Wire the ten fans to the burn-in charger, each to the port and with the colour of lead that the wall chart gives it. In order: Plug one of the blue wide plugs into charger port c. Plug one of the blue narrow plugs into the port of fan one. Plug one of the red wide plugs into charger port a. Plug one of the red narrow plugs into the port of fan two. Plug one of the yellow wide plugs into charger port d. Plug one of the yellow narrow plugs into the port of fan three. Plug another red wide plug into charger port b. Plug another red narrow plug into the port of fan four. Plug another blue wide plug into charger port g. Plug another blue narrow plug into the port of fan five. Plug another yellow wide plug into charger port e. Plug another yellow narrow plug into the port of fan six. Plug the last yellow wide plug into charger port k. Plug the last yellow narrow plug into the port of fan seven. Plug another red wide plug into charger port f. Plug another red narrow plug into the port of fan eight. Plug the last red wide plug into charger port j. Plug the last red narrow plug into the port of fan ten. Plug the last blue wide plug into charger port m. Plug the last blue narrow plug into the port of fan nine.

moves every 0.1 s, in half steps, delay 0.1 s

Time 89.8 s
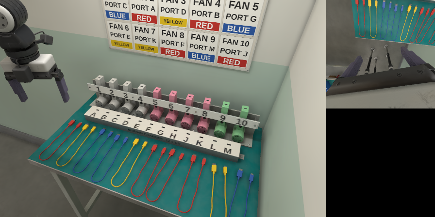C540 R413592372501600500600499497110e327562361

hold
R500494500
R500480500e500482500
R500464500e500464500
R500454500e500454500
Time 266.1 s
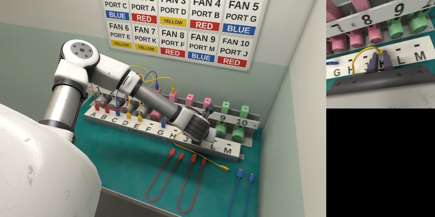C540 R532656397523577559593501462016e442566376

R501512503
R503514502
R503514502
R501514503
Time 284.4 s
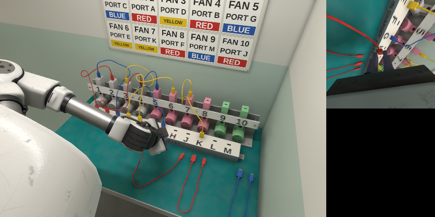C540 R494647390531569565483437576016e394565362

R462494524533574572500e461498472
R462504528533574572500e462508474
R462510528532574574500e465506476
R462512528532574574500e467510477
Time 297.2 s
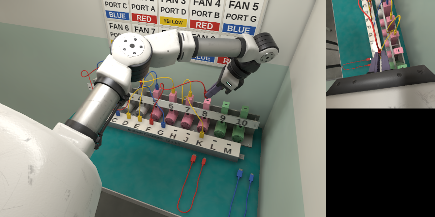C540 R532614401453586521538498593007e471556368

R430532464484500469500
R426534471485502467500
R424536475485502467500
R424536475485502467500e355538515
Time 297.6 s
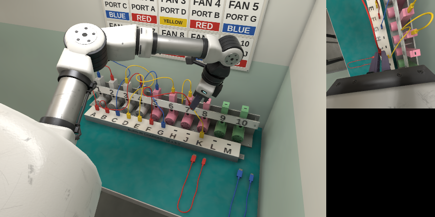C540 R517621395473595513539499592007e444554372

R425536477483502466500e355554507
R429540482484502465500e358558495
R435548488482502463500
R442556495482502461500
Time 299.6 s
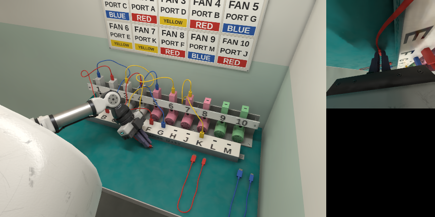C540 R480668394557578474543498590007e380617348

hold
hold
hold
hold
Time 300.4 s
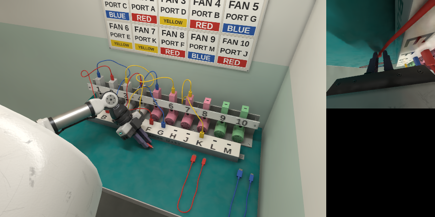C540 R479667394562573472543498590015e379619347

hold
hold
hold
hold
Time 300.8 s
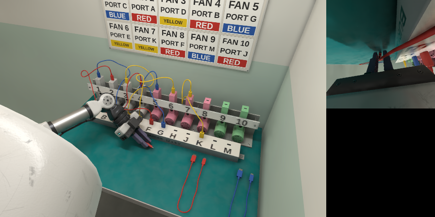C540 R479667394567568469543498590015e380623345

hold
R500498500502500501500
R502496497510502506500
R504490493524502515505
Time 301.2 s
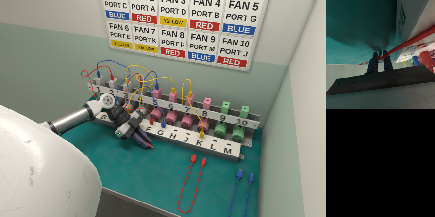C540 R479667394566569471544496590015e379622345

R505482489542506531500
R504476486557508542506
R505484489551508539500
R505498496536506529500
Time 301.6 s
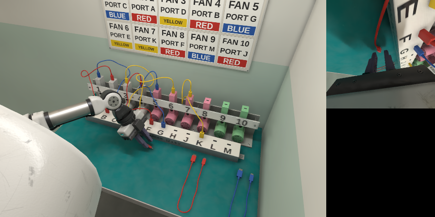C540 R480663392546589495551479583021e376607348

R502512504518504516500
R501522505
R500522504
R501514503
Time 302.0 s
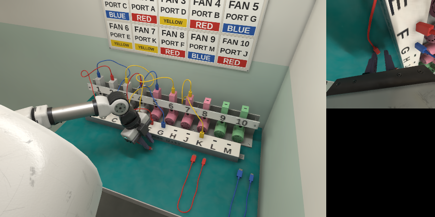C540 R481666392540592501554476581021e378604350

hold
R499502502500500500479
hold
hold
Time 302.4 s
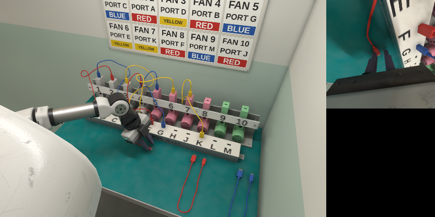C540 R481667393540592501554476581016e378605350

hold
hold
hold
hold
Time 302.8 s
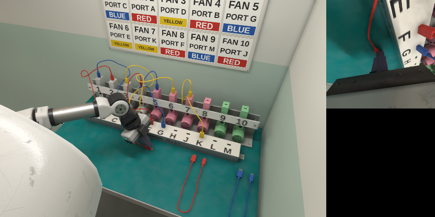C540 R481667393540592501554476581000e378605350

hold
R501500498500500500525
hold
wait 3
R499504502
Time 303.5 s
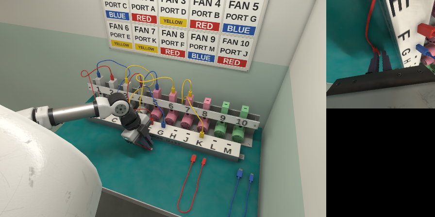C540 R481667392540592501554476581024e378605350

R499504502
hold
R500498500
R499488497
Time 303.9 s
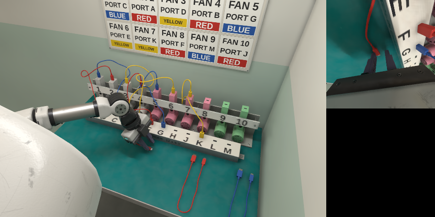C540 R481667393540592501554476581025e378605350

R499470495e495490497
R497452489e491482495
R497448489e491480495
R499458490
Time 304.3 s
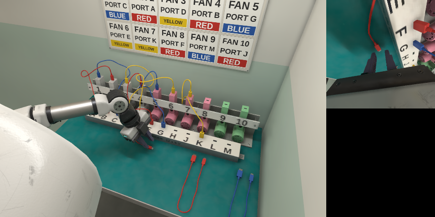C540 R481661391540592501554476581025e377603350

R499476495500500500500
R499490497
hold
hold
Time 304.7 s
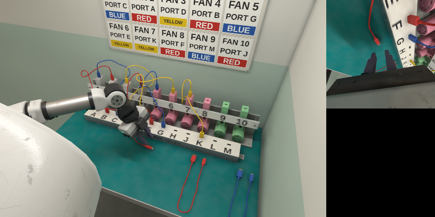C540 R480655390540592502554475581025e376600349

hold
R498506503491496492500
R496514507478492482500
R492526514459488470500
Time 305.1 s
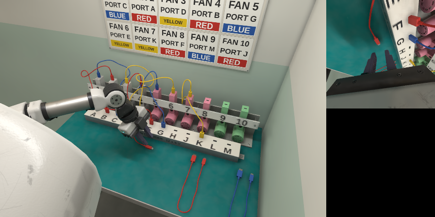C540 R480657391545589496550478584025e375603348

R490534517448486463500
R491536515453488466500
R498534508465490476500
R504530500481496489500
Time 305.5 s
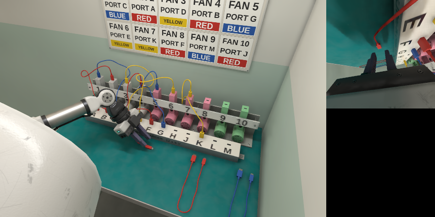C540 R478664393564573475540496592025e377618344

R508528498
R507520497
R504514498
R503506499
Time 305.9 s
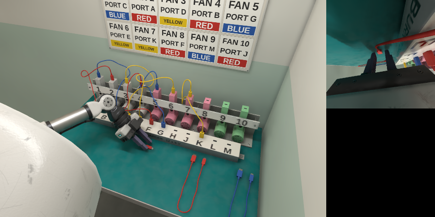C540 R480668393565571473540498592025e378621344

R502502501500498500475
hold
R500500500500500500500
hold
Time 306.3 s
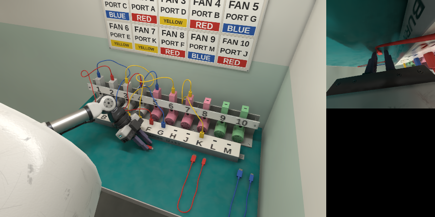C540 R480668393565571474539498592012e378622344

hold
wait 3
R500484500501502503500
R500464500504506505500
R507436497516514512500
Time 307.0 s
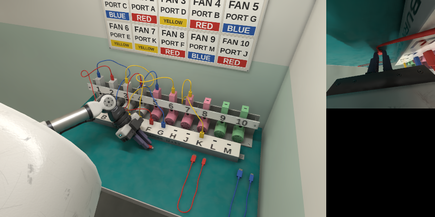C540 R480665393563573473541498591012e378619345

R518416494528524519500
R532406489546538533500
R544406485557552542500
R552404480559562550500
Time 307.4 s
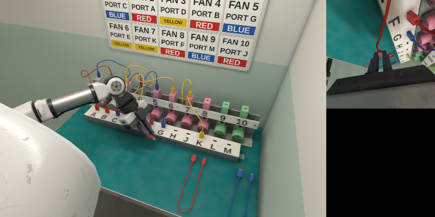C540 R486647391541590484564484575012e383598356

R553404483556566553500
R560408494554566550500
R568416511552564541500
R581428536554562526500
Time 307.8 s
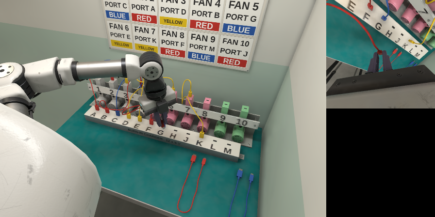C540 R496630389509599507592489538012e399575367

R593440555558560512500
R601448569561556504500
R605452574562554503500
R606464576558548501500
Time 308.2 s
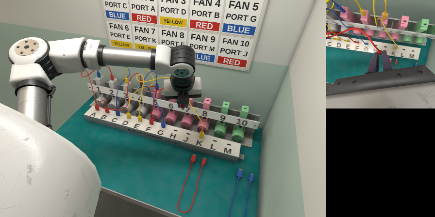C540 R518617402511588547599494489012e421560372

R603478577549542500500
R588504568537532497500
R566526557525522494500
R539544540513510494500
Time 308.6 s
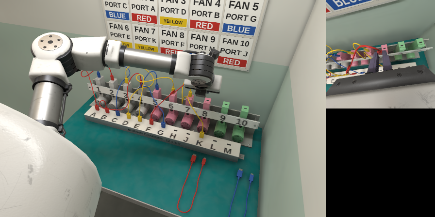C540 R536616415525572565594499465012e432561374

R517550527e513540513
R505544515501500498500
R502530508
R501514503
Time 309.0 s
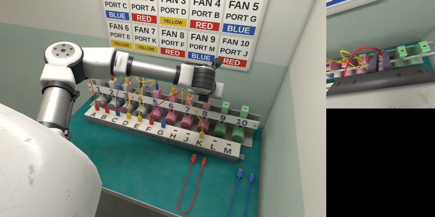C540 R539624419527570567593499464012e434567376

R499506502
hold
hold
hold
hold
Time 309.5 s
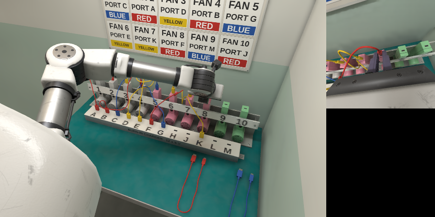C540 R538624419527570566593499464012e434567376

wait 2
R500506500
R500510500499502502500
R500512500
R500512500499500502500
R499512502
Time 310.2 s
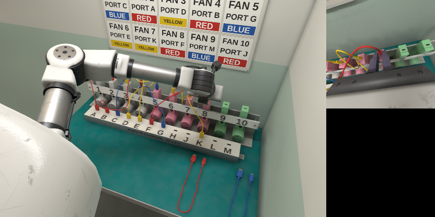C540 R538626419527570566593500463012e434568377

R499512502
R496510502
R498512503
R501512503
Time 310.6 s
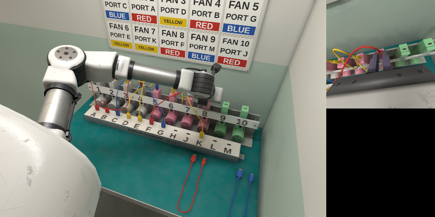C540 R538628419527570566593499463012e434569377

R503514502
R503516502
hold
R501514503
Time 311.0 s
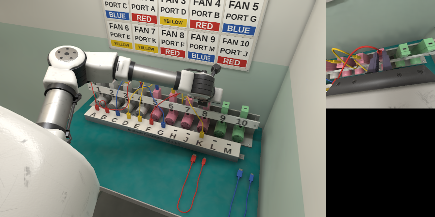C540 R538628419526570567593500464012e435569377

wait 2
R501518503
R501520505
R501522505
R501522505
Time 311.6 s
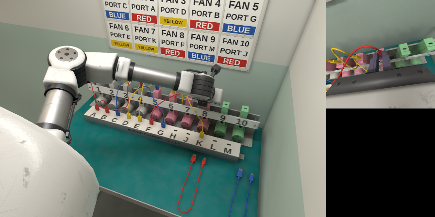C540 R539629420526570567593500463012e435570377

R501518503
R501516503
R500508500
R498500499
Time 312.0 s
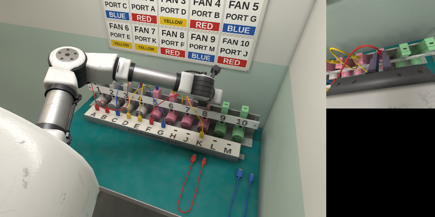C540 R539629420527569567593500463012e435570377

hold
R499498497
hold
hold
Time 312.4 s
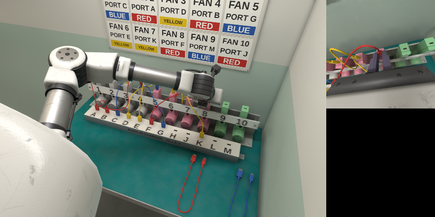C540 R539629420526570566593500463012e435569377

R499498497499500502514
hold
hold
hold
hold
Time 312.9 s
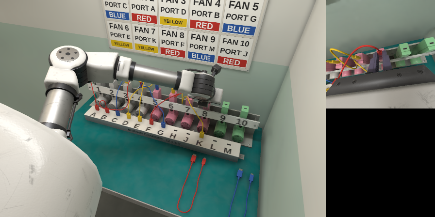C540 R539629419526571566593500463024e435569377

hold
hold
hold
R498486496497500501500
R495468492492500502500
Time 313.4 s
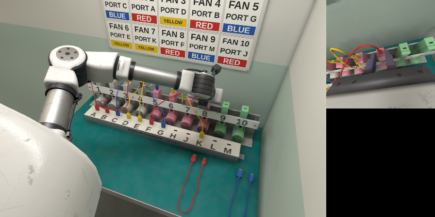C540 R538629419526571566593500463026e435569377

R495436490480500506500
R496412488469500512500e509458489
R499396495457498516500e528460489
R500398496452496517500
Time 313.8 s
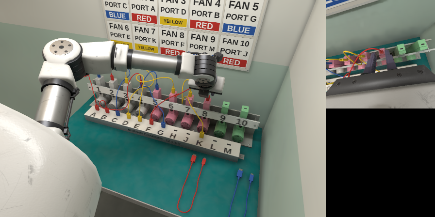C540 R537615417521582554593500464026e436561375

R495420481451486512500
R485448456453470504503
R472482424459452498500
R461504399467438496500
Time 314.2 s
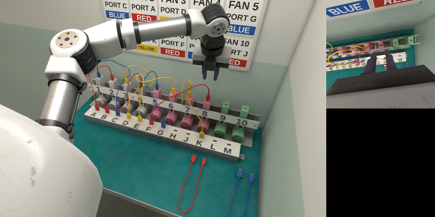C540 R535601412511596525598495478026e442557373

R454518383472430497500
R454520380472426499500e457500497
R456522384475424499500e461504499
R460528396479422499500e461508499
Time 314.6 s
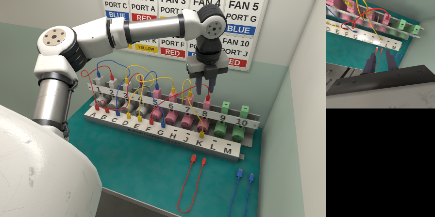C540 R527603388505599509596493527029e434556373

R471538421491416492500e458522503
R482550449503410483500e460522501
R492562474513404475500e456508494
R497566489516402470500e463486487
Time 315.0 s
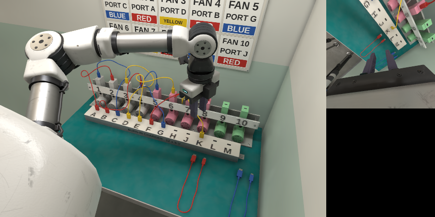C540 R522612374509599509563487577029e425558372

R500566493514400462500e467480485
R501564494513402456500
R500564493509406451500
R501562494506410448500
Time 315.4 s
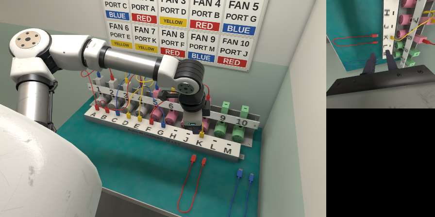C540 R522625373522593530495471595029e421556370

R499562495502412440500e488558516
R499562495501416437500e492590525
R499566497501422442500
R503570502502432450500
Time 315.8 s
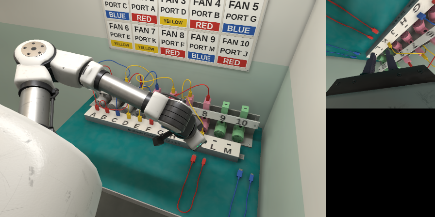C540 R521638372534581548433485573029e419572375

R502574508508444465500
R502576513510454480500
R502560513510466492500
R501542510508478495500
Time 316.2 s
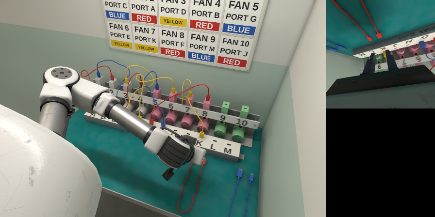C540 R522653373530571564409500542029e429590378

R499520506
hold
hold
hold
